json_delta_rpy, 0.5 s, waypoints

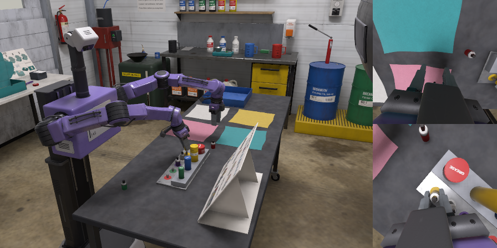R 480 232 59, 22 26 -94, 78 -63 0, 23. L 564 488 107, 0 0 -100, -15 -99 0, 44. Base. Camera 1033 -1098 817, -35 85 -40, 93 37 -2

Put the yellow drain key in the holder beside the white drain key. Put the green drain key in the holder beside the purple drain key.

{"right": {"position": {"x": -0.3, "y": -0.3, "z": -8.6}, "grip": 0.00}, "left": {"position": {"x": -0.1, "y": -0.1, "z": 0.1}}, "base": {"forward": 0.1, "left": 0.0, "turn_left": 0.0}}
